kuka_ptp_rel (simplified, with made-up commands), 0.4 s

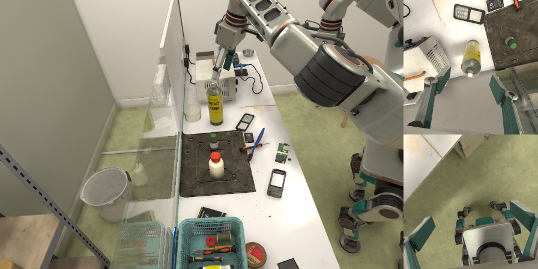R joints 161 6 -86 103 -98 110 -117, 493 39 139, 0 0 -100, 0 -100 0, 144. L joints -7 142 73 82 142 -109 77, 770 293 234, 29 0 -96, -2 100 0, 83. Torso joints 37. Camera 404 964 669, 43 -59 -69, -86 -50 -10

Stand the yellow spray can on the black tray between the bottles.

R: PTP_REL {A1 -0.13, A2 -0.01, A3 -0.08, A4 -0.03, A5 -0.01, A6 -0.07, A7 -0.02}
R: GRIP(144.0)
L: PTP_REL {A1 -4.22, A2 -0.93, A3 1.16, A4 1.50, A5 -4.68, A6 3.12, A7 -0.53}
L: GRIP(77.3)
